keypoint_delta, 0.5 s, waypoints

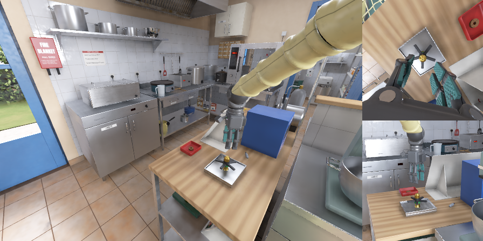R 228 375 566, 0 100 0, 9 0 100, 50. Base. Camera 551, 0 42 91, 100 0 0

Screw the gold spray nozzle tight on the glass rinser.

done
